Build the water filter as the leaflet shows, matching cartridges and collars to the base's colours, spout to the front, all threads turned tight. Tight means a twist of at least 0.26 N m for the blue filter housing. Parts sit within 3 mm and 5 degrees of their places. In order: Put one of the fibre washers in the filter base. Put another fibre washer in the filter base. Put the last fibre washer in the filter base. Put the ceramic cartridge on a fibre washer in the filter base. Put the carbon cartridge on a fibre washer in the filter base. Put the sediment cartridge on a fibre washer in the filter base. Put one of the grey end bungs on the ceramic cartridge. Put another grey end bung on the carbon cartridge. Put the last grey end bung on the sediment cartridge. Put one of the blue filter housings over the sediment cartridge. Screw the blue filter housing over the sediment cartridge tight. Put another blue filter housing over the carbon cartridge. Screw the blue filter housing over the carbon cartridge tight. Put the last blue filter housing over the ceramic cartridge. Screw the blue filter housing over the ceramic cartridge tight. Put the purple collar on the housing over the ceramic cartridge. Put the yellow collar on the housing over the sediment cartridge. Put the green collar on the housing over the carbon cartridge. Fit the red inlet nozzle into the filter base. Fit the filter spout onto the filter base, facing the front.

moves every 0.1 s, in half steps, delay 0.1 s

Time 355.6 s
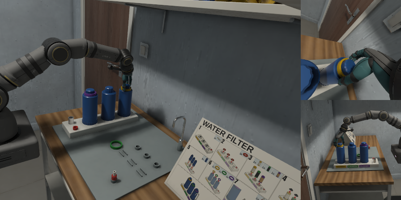C523 R478597519500600499520501598067t513499605i520579606m506579605e418541442

R498440475500504500500
R497440447500508500500
R493458412500510500500
R490488385500510500500
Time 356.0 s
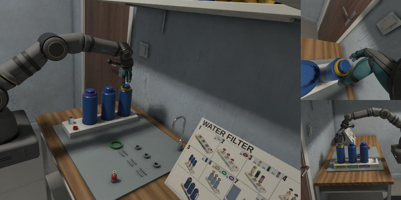C523 R478588514500600500522500597069t513498605i520580606m506580605e416537439

R488522375500510500500
R490548376500508500500
R493570383500508500500
R494582389499506503500
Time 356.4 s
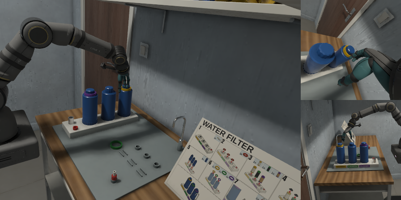C523 R476592494501600500528500596069t513498605i520580606m506580605e409525427

R496590393498506501500
R500592398498506501500
R504594398500506500500e518506471
R508594401500506500500
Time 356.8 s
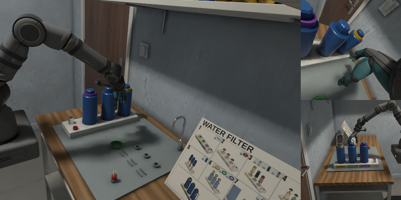C523 R475607475501600500532500595069t513498605i520580606m506580605e408522419

R511598404500506500500
R512600410498506501500
R511600424
R506594439500504500500
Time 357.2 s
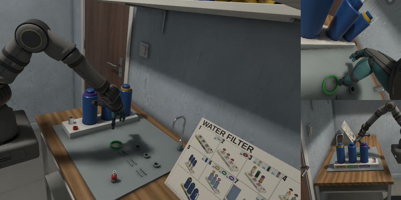C523 R477624459500600500535500594069t513498605i520580606m506580605e414525414

R505578461
R503562477500502500500
R503536492
R501518497
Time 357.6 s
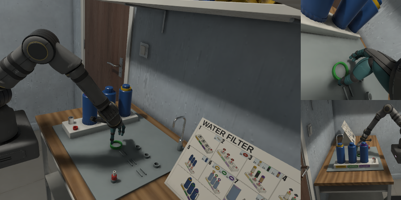C523 R478637452500600500536500593069t513498605i520580606m506580605e422531409

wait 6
R501500502
hold
hold
hold
R498514501
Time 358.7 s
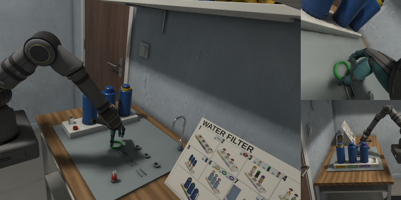C523 R478639452500600500536500593069t513498605i520580606m506580605e423533408

R499530503
R499538503
R500532500
R500520500
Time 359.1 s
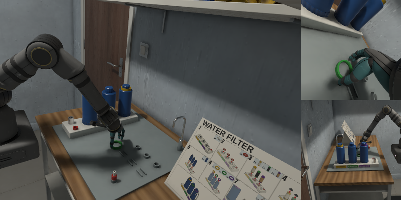C523 R478643453500600500536500593069t513498605i520580606m506580605e425535408

hold
hold
Rt500501500i500499500m500498500
Rt500507500i500493500m500492500
Rt500511500i500490500m500488500
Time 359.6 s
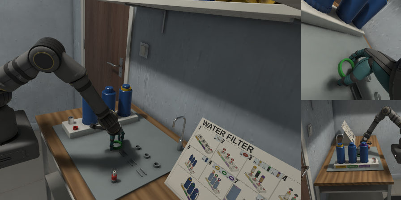C523 R477645453500600500536500593069t513498605i520580606m506580605e427537407

R500500500t500510500i500490500
Rt500503500i500497500m500495500
Rt500497500i500501500m500501500
Rt500503500i500500499m500498500
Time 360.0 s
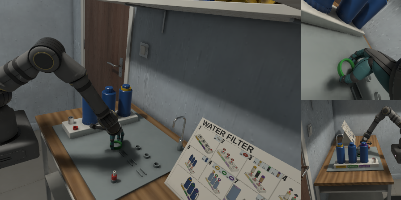C523 R477645453500600500536500593054t513504605i520571606m506571606e427537407

Rt500508500i500497500m500496499
Rm500495499
Rt500508500m500494499
Ri499497500
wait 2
R499480503
R498456505
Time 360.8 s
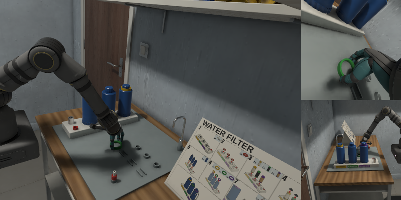C523 R477645453500600500536500593052t513506605i520570606m506571605e427537407

R493424520
R484404535
R480390550
R475384559
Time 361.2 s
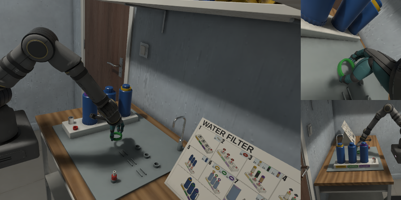C523 R476632456500600500536500593052t513506605i520570606m506571605e421530410

R473382564
R471382569
R470386572
R468390577
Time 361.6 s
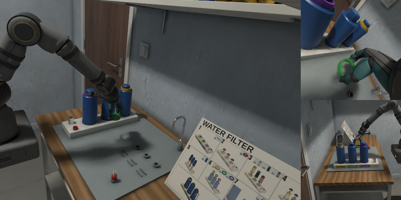C523 R471612467500600500536500593052t513506605i520570606m506570605e408521415

R467394580
R465398585
R461406593
R462418599
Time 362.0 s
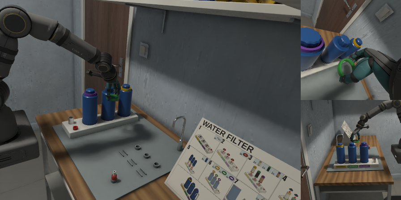C523 R465594482500600500536500593052t513506605i520570606m506570605e398517418

R463446601
R467474595
R473506575
R483524551
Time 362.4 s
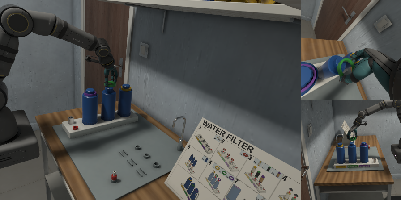C523 R459585498500600500536500593052t513506605i520570606m506570605e396517422

R491524525
hold
hold
R502500499
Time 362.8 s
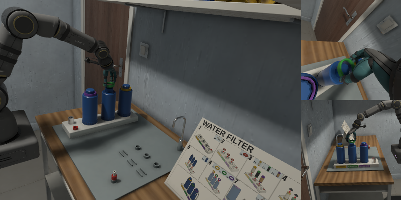C523 R457589503500600500536500593052t513506605i520570606m506570605e397518425

hold
R502500499
R504510498
R504520498
R504530498
R502534499
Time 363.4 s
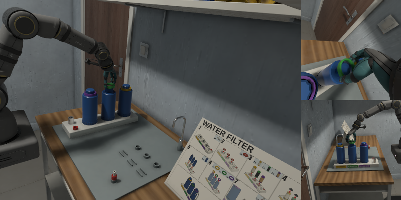C523 R458591503500600500536500593052t513506605i520570606m506570605e398518426

R502532499
R500528500t500506500i500498500m500497500
R500518500t500502500i500499500m500499500
R500510500t500499500i500501500m500501500
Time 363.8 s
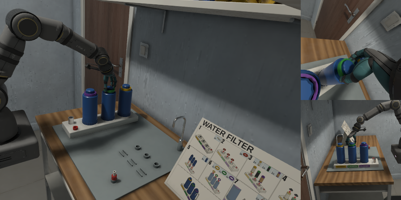C523 R458596503500600500536500593052t513506605i520570606m506571606e400519427

Rt500499500i500502500m500501500
Rt500498500i500502500m500502500
Rt500497500i500503500m500503500
Rt500494500i500507500m500507500
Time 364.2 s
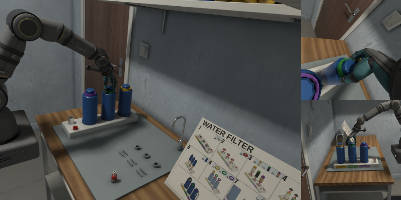C523 R458597503500600500536500593056t513504605i520572606m506573606e400520427

Rt500495500m500507500
Rt500498500
hold
hold
Ri500501500
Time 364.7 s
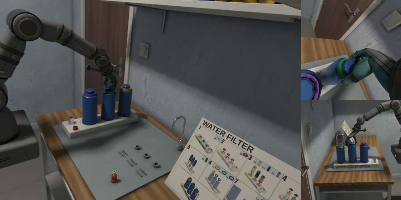C523 R458597503500600500536500593068t512499605i520579606m506580606e400520427

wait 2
R502480499
R502462495500502500500t500501500i500499500m500498500
R508444477500508500500t500507500i500493500m500492500
R513444453500514500500t500511500i500490500m500489500
R522460419500518500500t500510500i500490500m500488500
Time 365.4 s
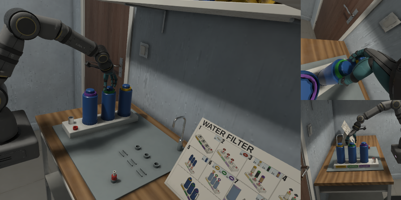C523 R458592502500600500538500593064t512501605i520578606m506578606e398518426

R528482392500516500500t500510500i500490500m500488500
R534502377498512501500t500509500i500490500m500489500
R536516371498510501500t500509500i500495500m500494500
R535526374498510501500t500502500i500494500m500496500
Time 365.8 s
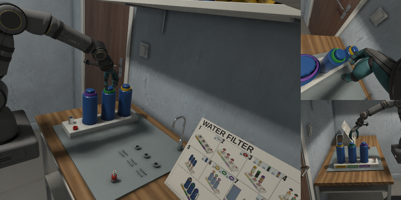C523 R462587486500600500546500589038t512513605i520565606m506563606e392515418

R533534375500512500500t500504500
R532538377500514500500t500503499i500496499m500497499
R532544377500514500500i500499500m500500499
R531548380498516501500t500501500
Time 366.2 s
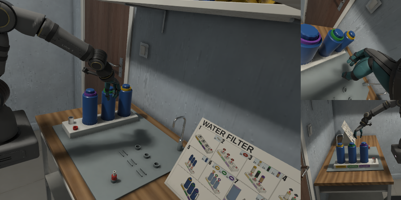C523 R468592465500600500552500585028t512518605i520559606m506559606e391514413

R529552381498516501500m500501500
R530556383498516501500
R530556383500516500500
R530558383500514500500
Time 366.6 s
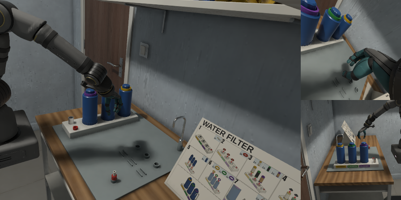C523 R473601444500600500560500580027t512519605i520559606m506559605e393514411

R528558383500514500500
R528558383500512500500
R527558386500512500500
R527562386498512501500
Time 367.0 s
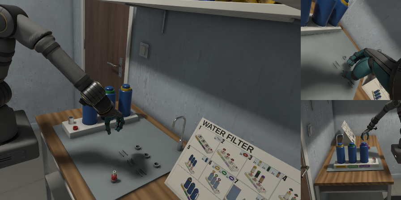C523 R477611424500600500566500575027t512519605i520559606m506559605e401517407

R525564391498512501500
R522566404498514501500
R519564422499516498500
R514560446499518498500
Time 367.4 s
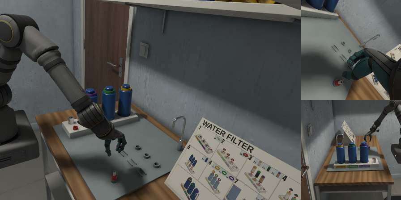C523 R482622405499600500571500570027t512519605i520559606m506559605e410522401

R508550468499516498500
R503532486500512500500
hold
R500504500
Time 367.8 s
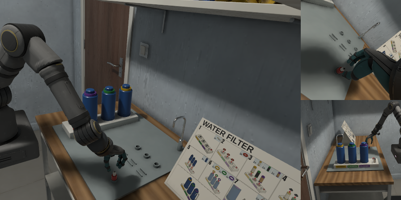C523 R483631397500600500578500563027t512519605i520559606m506559605e415527397

hold
hold
R502514504e509508507
R502526506498498501500e517514504
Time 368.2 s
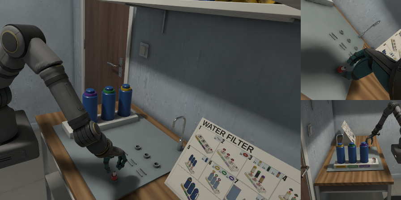C523 R483632397500600500578500562027t512519605i520559606m506559605e416527397

R502534506
R502530504
R501520502
hold
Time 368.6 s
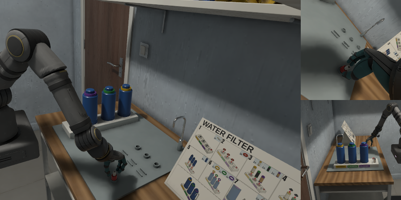C523 R484637398499600499578501563027t512519605i520559606m506559605e419529397

hold
Rt500504500i500495500m500498501
Rt500510500i500493500m500492501
R500500500t500506500i500493500m500489500
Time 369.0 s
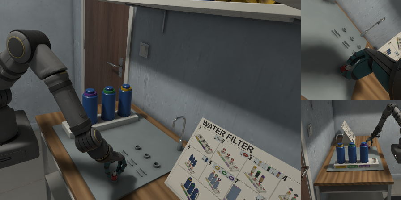C523 R484638398500600499578501563024t513521605i520557606m506558605e419530397

Rt500506499i500493499m500494499
Rt500502499i500497499
Rt501506499i500496499m500498499
Rt501508498i499497499m499497499
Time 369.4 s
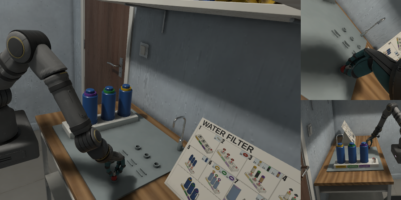C523 R484638398500600499578501563010t513528604i520550605m506550605e419530397

Rt501508498i499496499
Rt500498500i500501500m500501500
Rt500501500i500498500m500498500
Rt500506498i500496499m500496498
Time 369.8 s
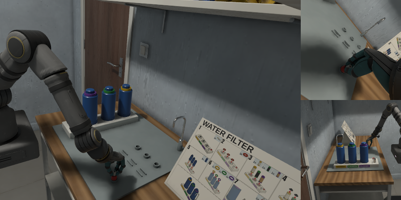C523 R484638398500600499578501563006t513531604i520549605m505550605e419530397

Rt500510497m500495498
hold
Ri499495498
Rm500495498
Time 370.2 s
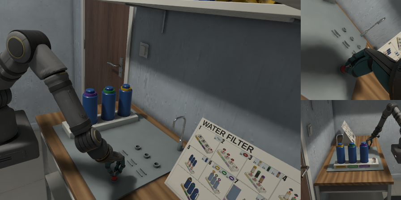C523 R484638398500600499578501563003t513533603i520548605m505548604e419530397

hold
hold
R501484502
R499464503500504500500
